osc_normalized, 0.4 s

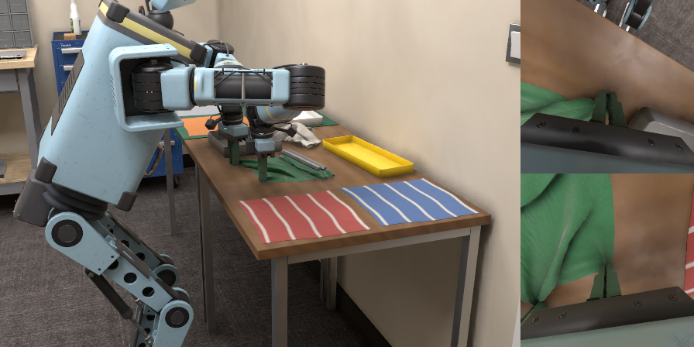R 376 -71 793, 0 0 -100, -10 -100 0, 2. L 336 95 794, 1 0 -100, -23 97 -1, 6. Base. Camera -106 -1612 1381, 28 90 -34, 95 -30 -1

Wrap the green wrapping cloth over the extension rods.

[0.008, -0.012, 0.035, -0.010, 0.015, 0.014, 1.00, 0.007, -0.005, 0.029, -0.006, 0.007, 0.000, 0.88, 0.000, 0.000, 0.000]
